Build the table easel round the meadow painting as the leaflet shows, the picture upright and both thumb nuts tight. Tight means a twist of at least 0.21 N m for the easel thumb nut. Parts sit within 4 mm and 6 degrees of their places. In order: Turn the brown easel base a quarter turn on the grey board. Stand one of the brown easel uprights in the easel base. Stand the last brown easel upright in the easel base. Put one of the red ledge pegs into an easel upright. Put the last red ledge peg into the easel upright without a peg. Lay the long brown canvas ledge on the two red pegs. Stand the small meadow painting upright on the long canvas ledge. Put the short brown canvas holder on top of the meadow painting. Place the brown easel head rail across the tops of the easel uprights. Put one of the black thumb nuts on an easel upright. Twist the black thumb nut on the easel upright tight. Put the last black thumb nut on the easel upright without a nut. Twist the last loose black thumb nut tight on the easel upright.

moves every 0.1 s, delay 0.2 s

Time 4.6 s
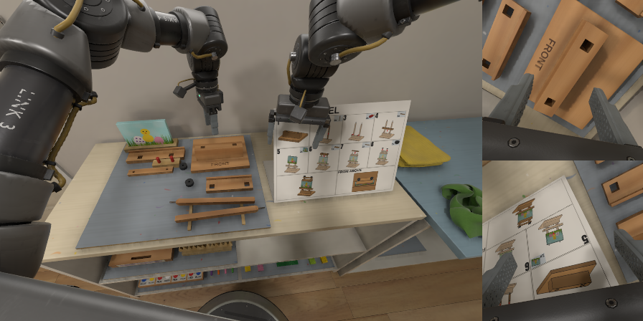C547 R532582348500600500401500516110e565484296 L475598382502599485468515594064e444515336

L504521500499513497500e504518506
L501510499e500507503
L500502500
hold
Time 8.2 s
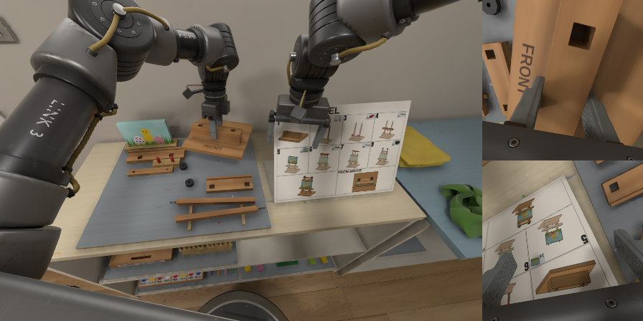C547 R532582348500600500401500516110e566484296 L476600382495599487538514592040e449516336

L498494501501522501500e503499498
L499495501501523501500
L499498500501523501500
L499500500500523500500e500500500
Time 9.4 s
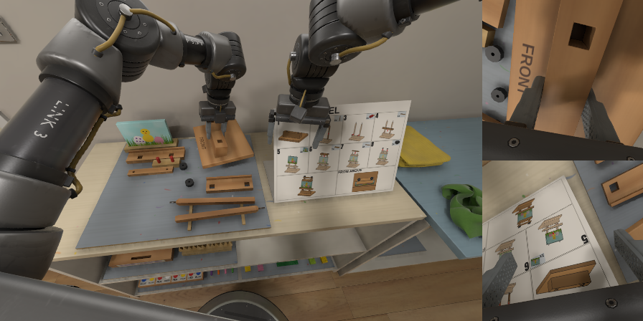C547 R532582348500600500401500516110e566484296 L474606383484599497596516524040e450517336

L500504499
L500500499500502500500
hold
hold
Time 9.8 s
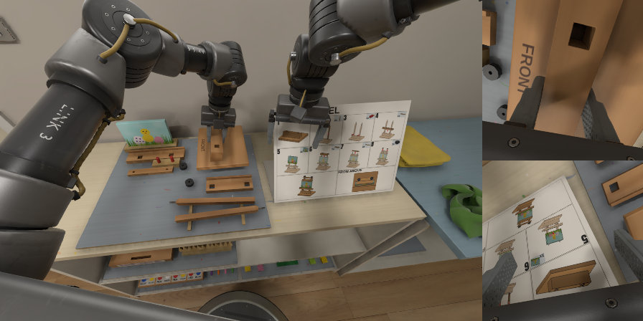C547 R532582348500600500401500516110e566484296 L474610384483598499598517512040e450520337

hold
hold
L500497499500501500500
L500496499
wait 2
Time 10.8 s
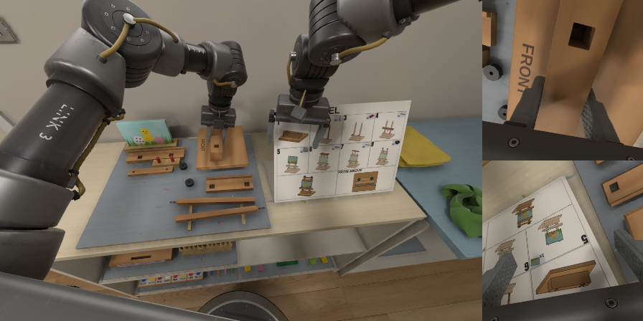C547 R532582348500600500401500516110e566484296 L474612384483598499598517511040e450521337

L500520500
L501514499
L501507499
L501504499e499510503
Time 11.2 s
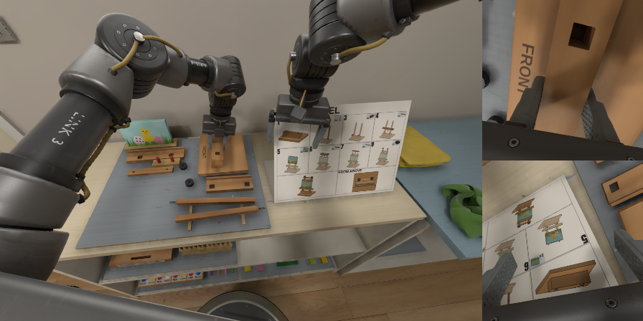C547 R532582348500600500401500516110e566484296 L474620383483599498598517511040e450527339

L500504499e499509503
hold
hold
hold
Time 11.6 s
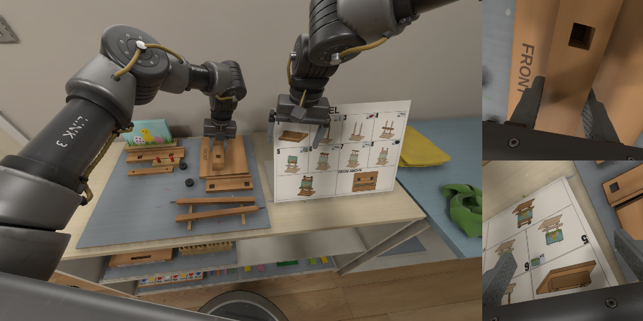C547 R532582348500600500401500516110e566484296 L474622384483599498598517510040e449530340

hold
L501498499
L501500499500500500514
L501499499
hold
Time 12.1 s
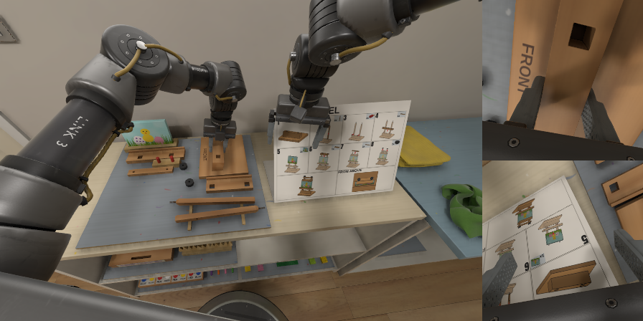C547 R532582348500600500401500516110e566484296 L474622383483599498598517511040e450530340

hold
L500498500
L502487501
L504474500500499499500
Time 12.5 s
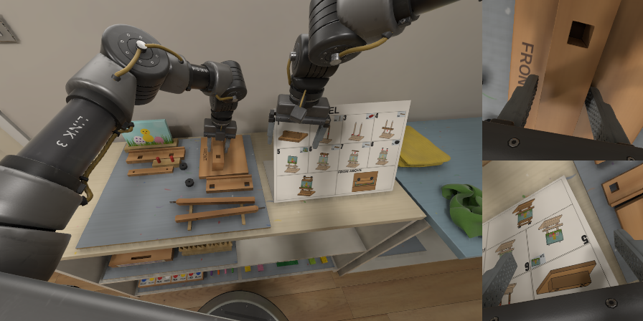C547 R532582348500600500401500516110e566484296 L474622383483599498598517510054e450529340

L506465497499494497500
L506464492498488494500
L506469483498481491500
L504475473497476488476e453480497
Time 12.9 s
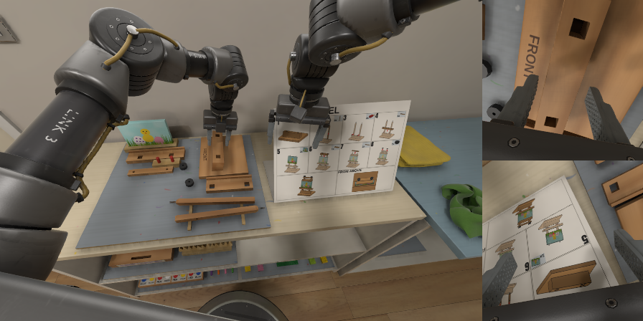C547 R532582348500600500401500516110e565484296 L477609382488599496597513518054e448522339

L502482463496474486500e440486497
L502487456496474486500
L502492452496474486500
L501497451495474485500
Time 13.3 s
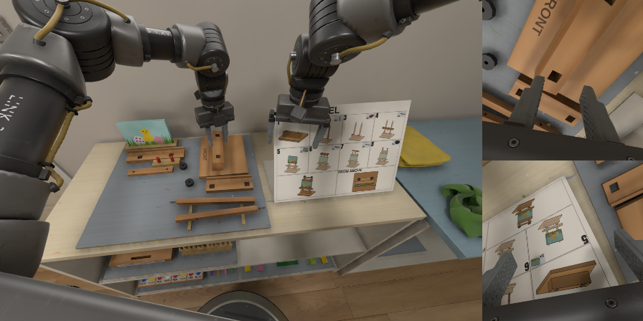C547 R532582348500600500401500516110e566484296 L478601369507599491586498550030e426517337

L501502453494474485500
L502506453493474485500e442526489
L503509456492474485500e451529488
L505511460492475485500e454530487
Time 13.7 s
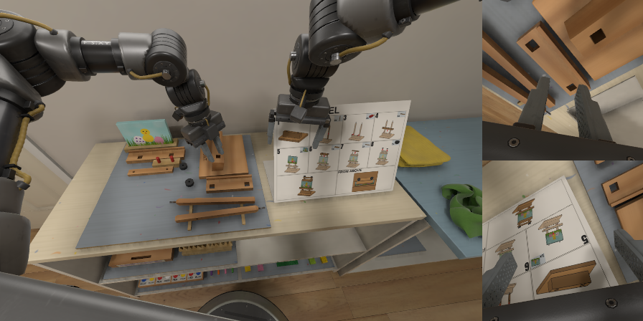C547 R532582348500600500401500516110e566484296 L479602347533594492557487581030e401526334

L505515465491475485500e462534487
L506517470490475484500e466536486
L507518477490477485500e470534487
L508518483490479486500
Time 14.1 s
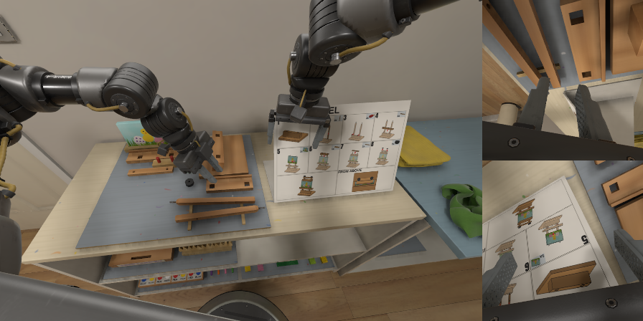C547 R532582348500600500401500516110e566484296 L481608334554584496523490597030e384539329

L508517489490482488500
L507514495492486490500
L504508498496492494500
hold
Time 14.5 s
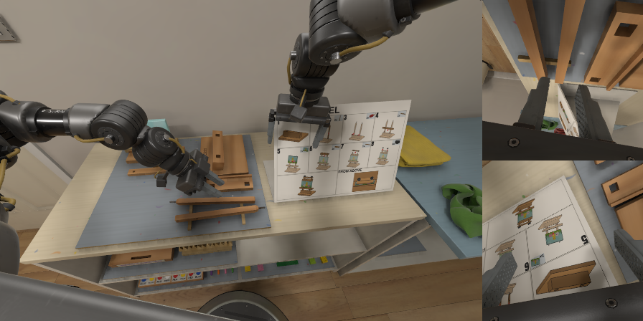C547 R532582348500600500401500516110e566484296 L484613331566575501500499600030e377550325

hold
L505509500500500501504
L509518501500499501500
L510521502
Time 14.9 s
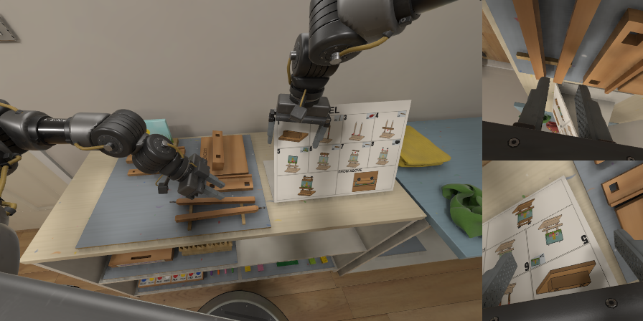C547 R532582348500600500401500516110e566484296 L484615331567574502497500600030e377552325

L509519502500499500500
L507517501
L506516500
L506514500
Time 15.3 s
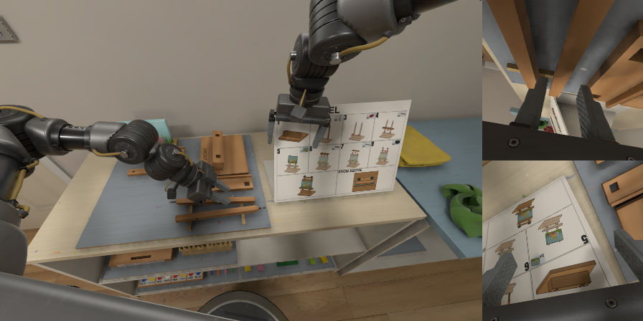C547 R532582348500600500401500516110e566484296 L488624331567575502496500600034e381558328

L506513500
L503509500
L501504500
hold
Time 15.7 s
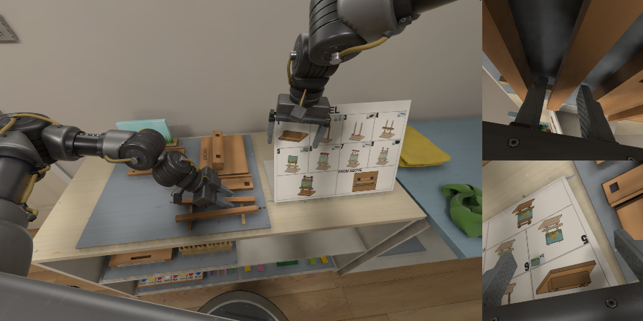C547 R532582348500600500401500516110e566484296 L490628331567575502496500600034e383562328

L500499499500500500466
hold
hold
L500500500
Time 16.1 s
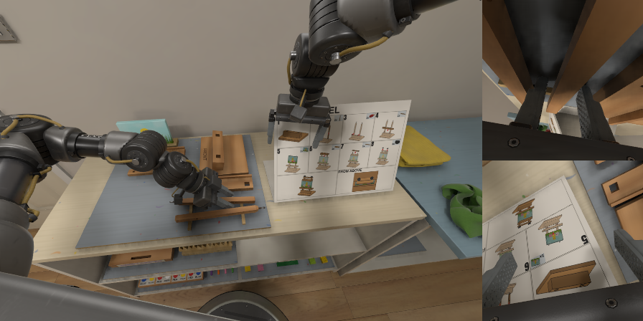C547 R532582348500600500401500516110e566484296 L490628331567575503496500600016e383562328

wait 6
L500501500
hold
hold
L500488501
L500476501501501501500e501479503
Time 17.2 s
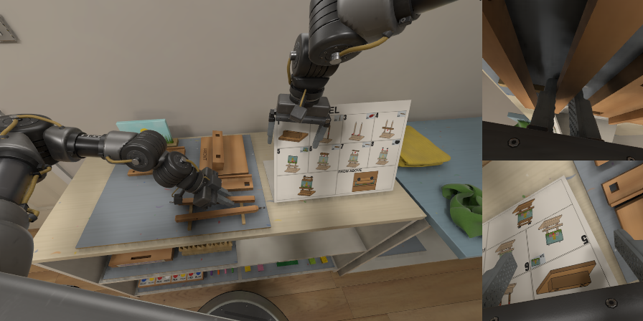C547 R532582348500600500401500516110e566484296 L490628331567575503496500600015e383562329

L499468503506505504500e507468506
L499469506512509508500e514463511
L498469513517513512500e522458512
L497469520520516515500e524452511
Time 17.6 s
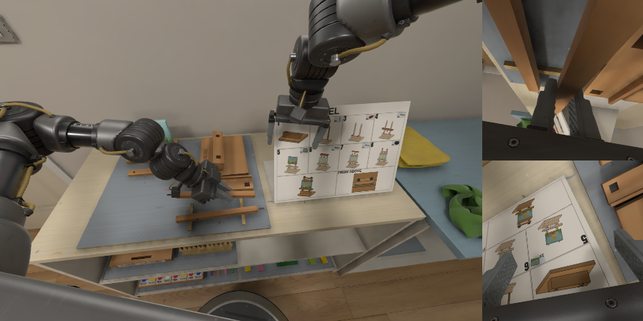C547 R532583348500600500401500516110e566485297 L490618333563578505502492600015e386553331

L497467529520517516500
L496469534519516517500
L496469539519517517500
L496472542519517518500
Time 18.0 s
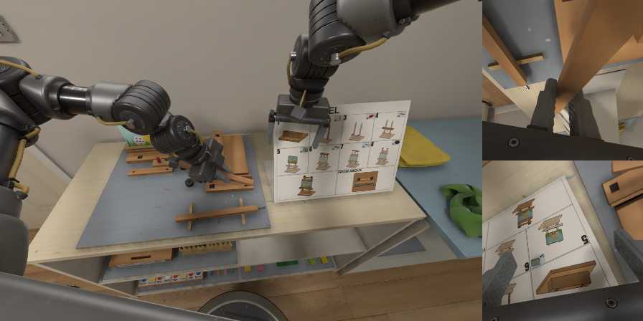C547 R532582348500600500401500516110e566484296 L488605343548587515529469591015e395533334

L495474545518516518500
L495476547518516519500
L494479548517516519500e530472499
L494481548517516520500
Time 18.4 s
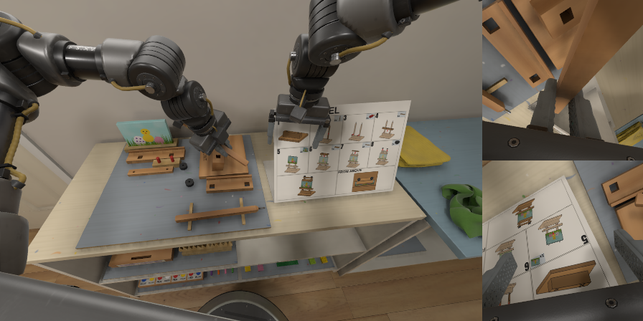C547 R532582348500600500401500516110e566484296 L486594361530591528557459571015e406521335

L494484548516516521500
L494488546516516522500
L493492543515515522500
L493495541515514523500
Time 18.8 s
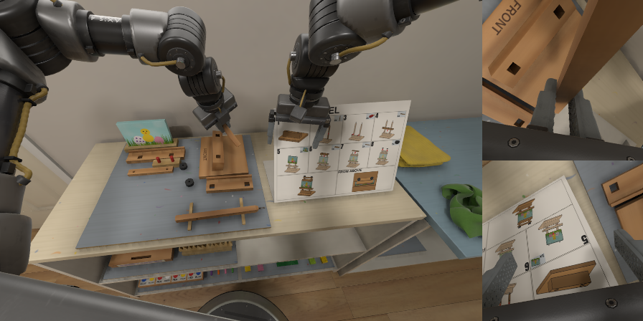C547 R532582348500600500401500516110e566484296 L484588380512589543582466546015e419512334

L493500536515514523500
L493505531514513524500
L492509525513512524500e532502502
L493513519512511523500
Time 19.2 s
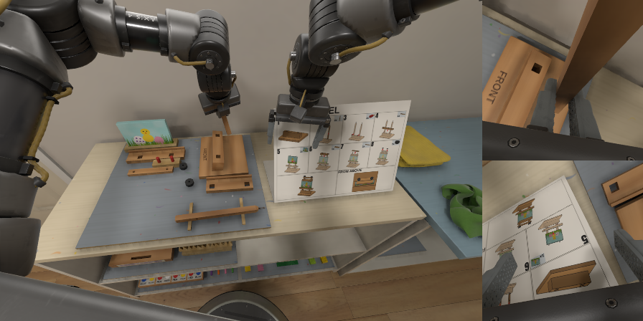C547 R532582348500600500401500516110e566484296 L481587396493579561597492522015e432511335

L494514512511509520500
L495514507508507517500
L497509503505504510500
hold
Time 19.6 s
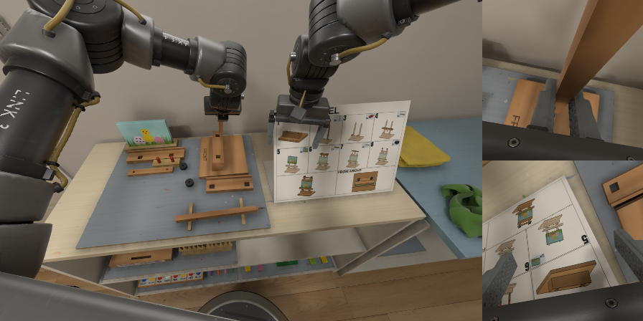C547 R532582348500600500401500516110e566484296 L478593401481566572598516510015e442514336

hold
hold
L500502499
L499504500
L497505500
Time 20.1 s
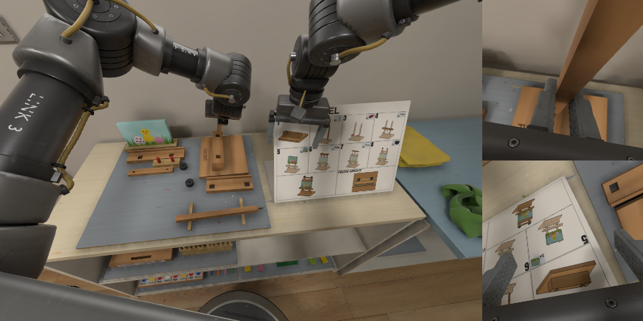C547 R532582348500600500401500516110e566484296 L478594401481566573598517510015e444515336

L497505499
L498505499
L498506499500500501500
L499506500
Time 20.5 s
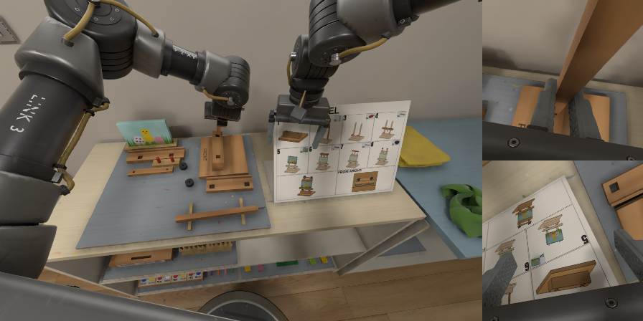C547 R532582348500600500401500516110e566484296 L477595401481566573598517510015e443516337

L499506500
L499505500
L499506499
L499506499
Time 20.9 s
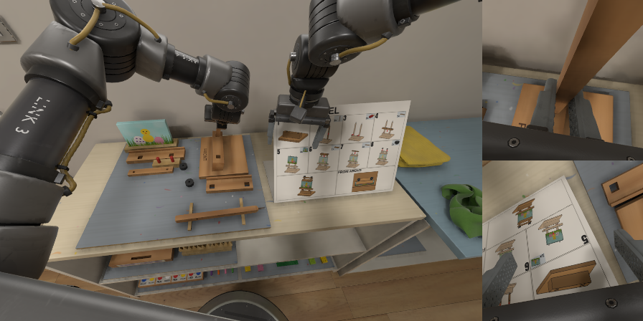C547 R532582348500600500401500516110e566484296 L477598401480565573598518510015e443518337

L499506499
L499506500
L499506500
L499505499
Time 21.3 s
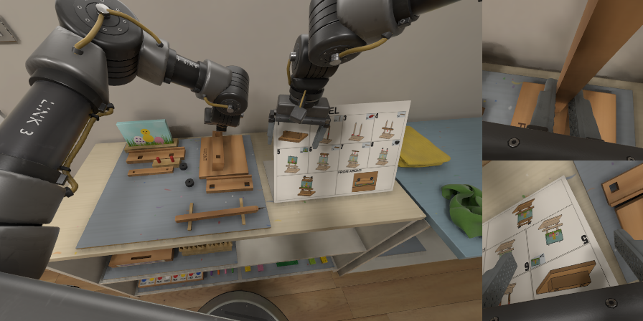C547 R532582348500600500401500516110e566484296 L476600401480565573598518510015e444519338

L499505499
L499506499
L499506499
L499505499
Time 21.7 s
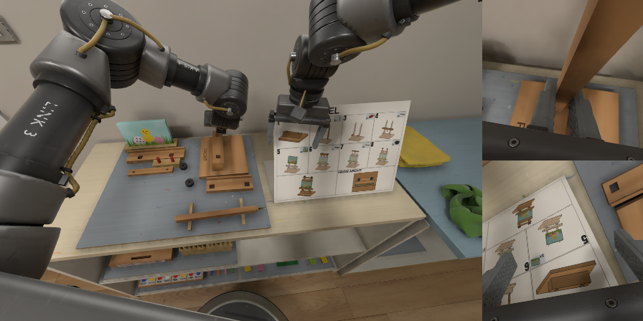C547 R532582348500600500401500516110e566484296 L476603401480565573598518510015e443521339

L499505499
L499506499
L499506499
L499505499
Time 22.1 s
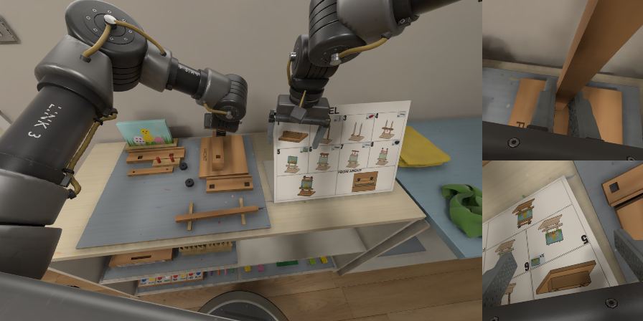C547 R532582348500600500401500516110e566484296 L475605401480565573598518510015e443523339

hold
hold
hold
L500500500500500500515
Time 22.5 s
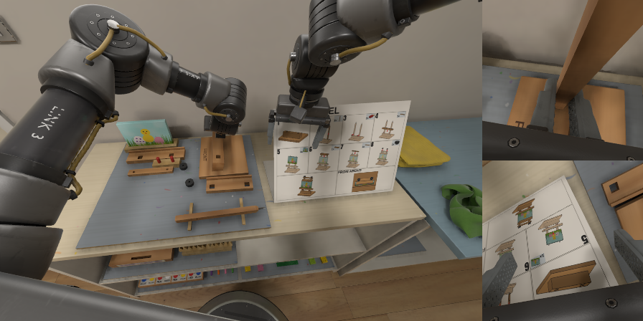C547 R532582348500600500401500516110e566484296 L475607401480565573598518511015e443523339

hold
hold
hold
R501499499500501500500 L500499498
R509496492501511501500 L503491489
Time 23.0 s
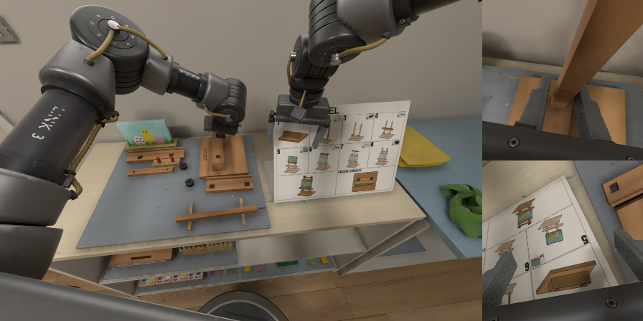C547 R532582348500600500401500516110e566484296 L475607401480565573598518511030e443524339

R519492484502522501500 L506481478e506481493
R527490478503529502500 L508474468498502504500e514469487
R530489476503532503500e546496484 L507472461494503509500e525456478
R529489477502533503500e552502486 L504474452489506515500e531452471
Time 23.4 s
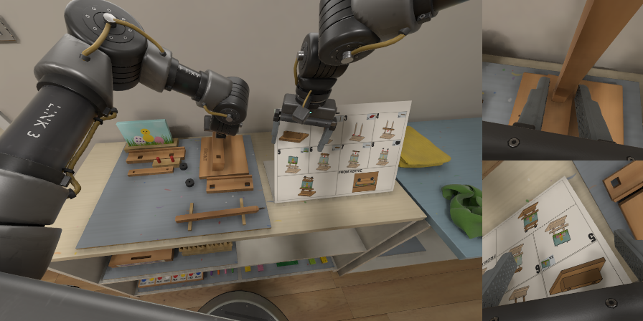C547 R539580343499600503409498540110e575481292 L477601393480566573598519509030e446517337

R529490479502533503500e551506486 L502477443484508521510e535451464
R528490480502533503500 L500482438480510524500e533459465
R527490481502533504500 L500486436479511524500e533464462
R526490482501534504500 L500491436478511522500e529471466
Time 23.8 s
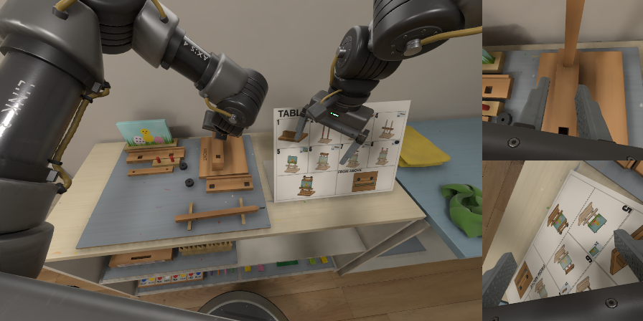C547 R550575334496600507437492577110e595482286 L478592371470572562590544493040e458498324

R526491483501533504500e534504480 L500495437477511521500e524480472
R525491485501533504500e536509482 L500500440475512519500e519489481
R525492486502533505500 L500505443474513518500
R524492487502533505500 L500509447474513517500
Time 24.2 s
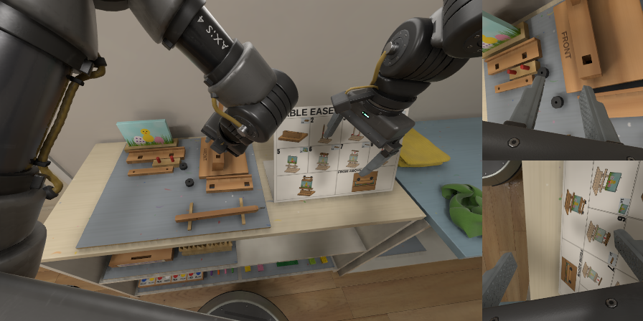C547 R561571327495599512480487597110e609484277 L478589346457578545570561462040e468489312

R523492487501533505500 L499513450474513516500
R522492488501533506500 L499517456473513514500
R522493490501533506500e524511481 L498521462471513512500
R521494491501532506500e523513483 L498524470471513511500
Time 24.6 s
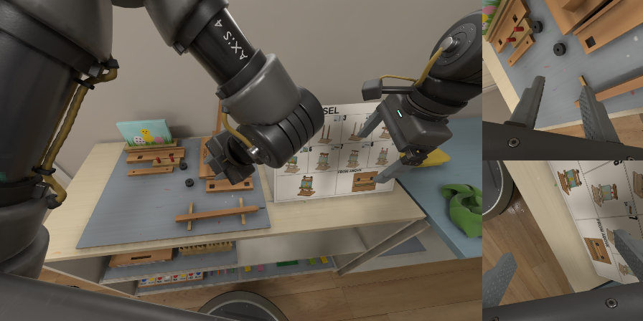C547 R571568322494598517527485595110e621487268 L477594326446580526547555430040e475491311

R521494492501532506500e520510482 L496527478471513509500e509529518
R520493493502532507500e517507480 L495530486472512508500
R519494494502533507500 L493532494472511506500
R518494495501533508500 L494530502476510504500
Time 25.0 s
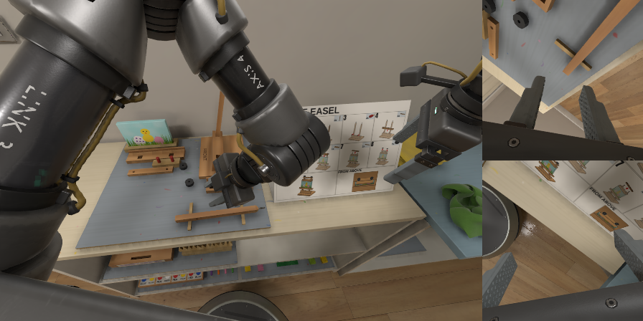C547 R579566319493597522564487576110e629491260 L476603317438578507528530409040e479502317

R518495496501532508500 L495525506481508502500e502529515
R517495497501532508500 L497515506489505501500e499519511
R517495497502532508500
R516495498502532509500 L499500500499500500500
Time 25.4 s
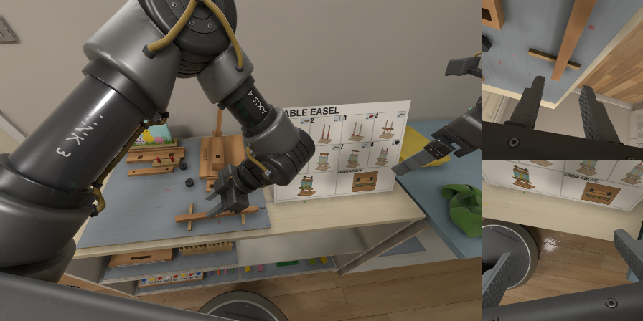C547 R586564317493596527592495539110e635494253 L474614318434575491515502401040e480513323

R515496499502532509500e508506487
R515496501502532509500e506505488
R513497503502532510500e506505490
R512497503502531510500
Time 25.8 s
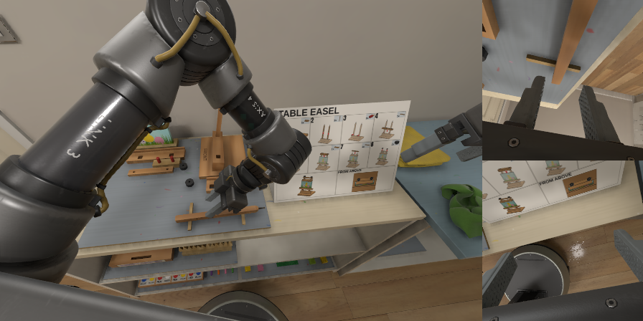C547 R593562316495595532600507494110e638497248 L474614318434574490514499401040e480514323

R512497504503531510500
R512498505503532511500
R511498506503532512500
R509498508503531512500
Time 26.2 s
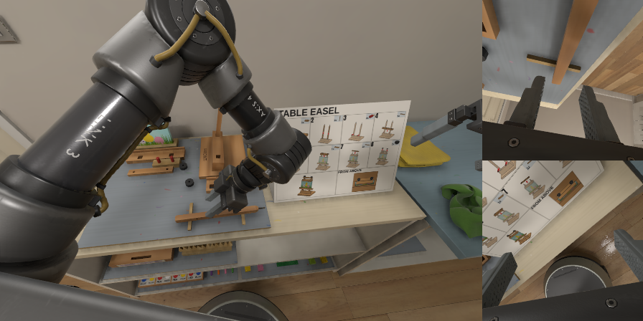C547 R598561318496593538585522453110e641500245 L474614318434574490514499401040e480514323

R508498509503530512500e501501498 L500500500
R507499510503531512500
R507499510504531512500
R506500512504530513500
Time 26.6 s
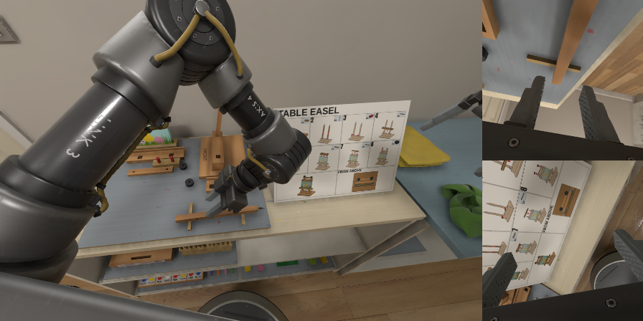C547 R602560321498591542552537423110e642502244 L474614318434574490514499401040e480514323

R506500513504530513500
R505501514504530514500
R503501515505530514500e498499506
R502501516505530514500e496497507
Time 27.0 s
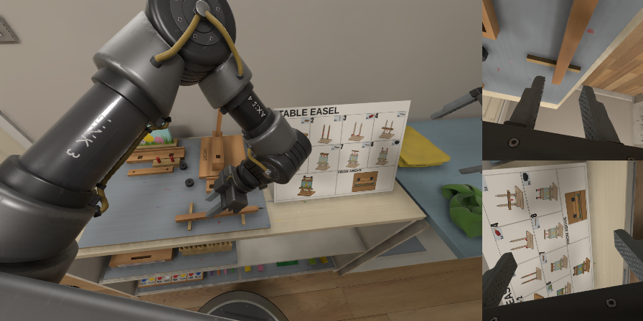C547 R605560326502588548501548412110e642503247 L474615318434574490514499401040e480514323

R501502516505530514500e496497510
R500502518506530515500e496499512
R500502520506529515500e496499513
R500503519506527514500e495499513
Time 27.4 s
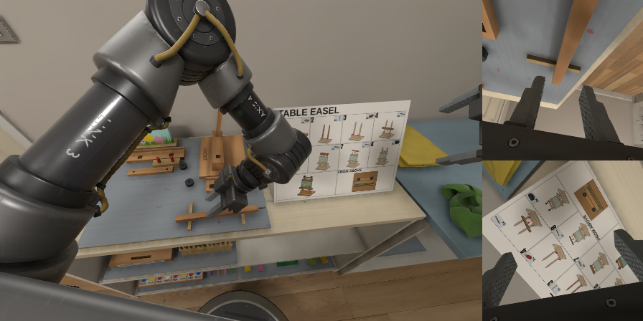C547 R606561332505585552461550422110e641502250 L474614318434574490514500401040e480514323

R499502517505523513500
R498501510504514508500
R499500504502506503500
hold
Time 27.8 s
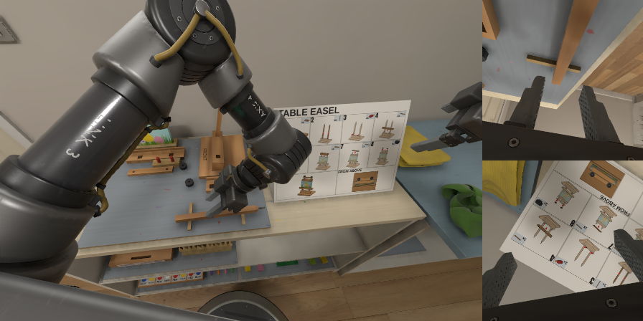C547 R605562340508582556428544446110e639502255 L474614318434574490514499401040e480513323

hold
hold
L496509500
L493517500501500500500
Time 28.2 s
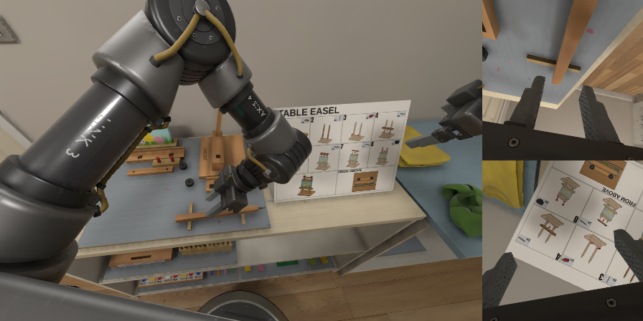C547 R605562340509582557426544448110e639502255 L474614318434574490514499401040e480513323

L491520500
L492518501
L493516499
L494515499e495515509
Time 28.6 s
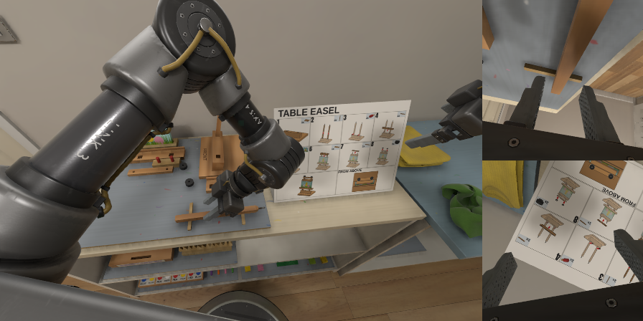C547 R605562340509582557427544448110e639502255 L471622318434574491514500401040e480519326

L494515499e493520511
L495514499e493518510
L497509500
hold
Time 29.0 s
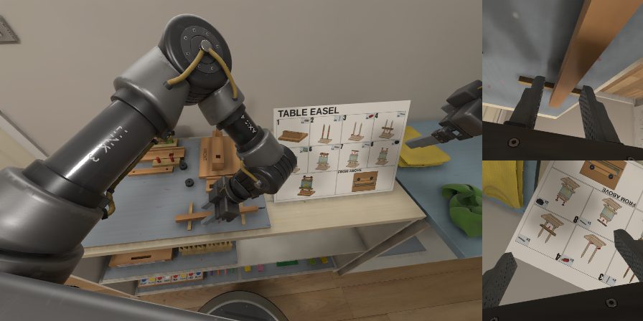C547 R605562340509582557427544448110e639502255 L468628318434574490514500401040e478526330

hold
L500500499500500500460
hold
hold
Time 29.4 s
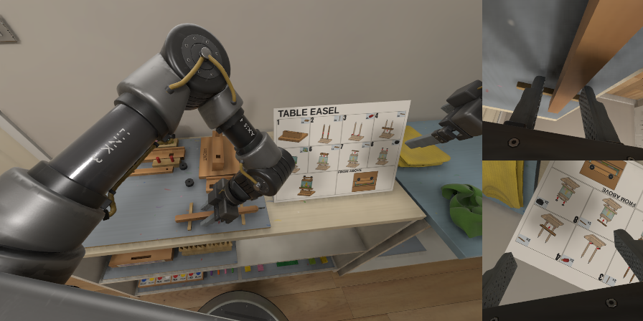C547 R605562340509582557427544448110e639502256 L468628318434574491514500401040e477527330

hold
hold
hold
hold
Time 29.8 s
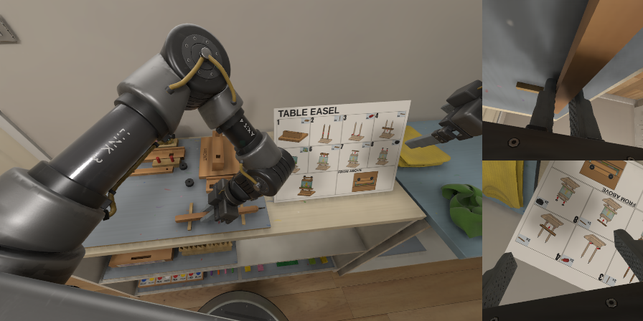C547 R605562340509582557427544448110e639502255 L468629318434574491514500401015e477527330

hold
L500487500
L498474501501499500500
L493466504509496498500
L487466508517493497500
